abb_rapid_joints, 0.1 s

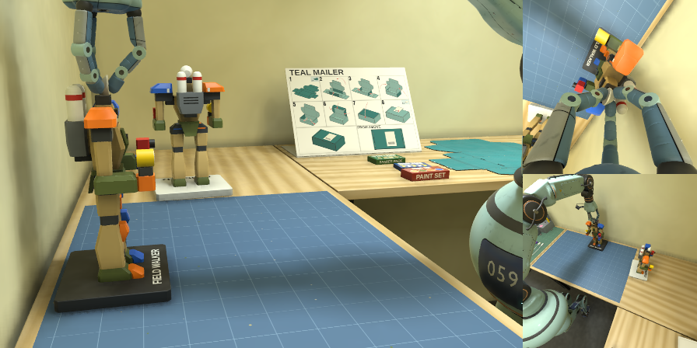R joints 25 36 53 6 80 -11, 567 -251 1059, 6 0 -100, 97 -25 6, 10, tips 0 -11 146, 11 7 146, -12 8 145. Torso joints 236. Base. Camera 697 442 1099, -45 -86 -23, -89 46 0
MoveAbsJ [25.0,36.1,52.7,5.6,79.5,-11.0], vmax, fine, tool0;
g_MoveTo 9.7;
Set_thumb [0.0,-10.8,145.9];
Set_index [11.2,6.9,146.0];
Set_middle [-12.2,8.2,145.3];
Set_torso [235.7];
Set_base [0.0,0.0,0.0];

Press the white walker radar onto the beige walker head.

MoveAbsJ [25.1,36.2,52.4,5.6,79.8,-11.1], vmax, fine, tool0;
g_MoveTo 9.1;
Set_thumb [0.0,-12.9,146.0];
Set_index [12.8,7.4,146.1];
Set_middle [-13.8,8.7,145.4];
